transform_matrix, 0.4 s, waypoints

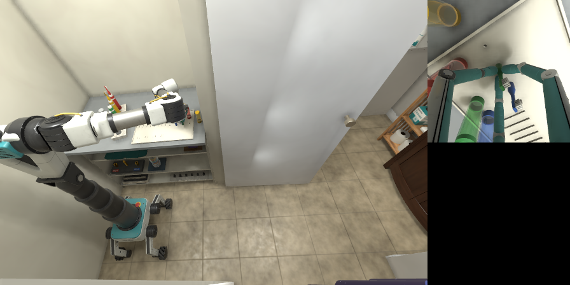R 491 -482 40, 0 0 -100, -49 87 0, 8, tips 0 -8 199, 10 6 199, -9 6 199. Base. Camera -407 -776 998, 59 7 -81, -2 -100 -9
matrix: -0.870 -0.494 0.004 0.491 -0.494 0.870 0.001 -0.482 -0.004 -0.001 -1.000 0.040; gripper: 0.008; thumb: 0.000 -0.008 0.199; index: 0.010 0.006 0.199; middle: -0.009 0.006 0.199
base: 0.000 0.000 0.000

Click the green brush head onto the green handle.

matrix: -0.852 -0.524 0.000 0.491 -0.524 0.852 -0.006 -0.479 0.003 -0.005 -1.000 0.071; gripper: 0.009; thumb: 0.000 0.008 0.192; index: -0.011 -0.006 0.190; middle: 0.011 -0.006 0.190
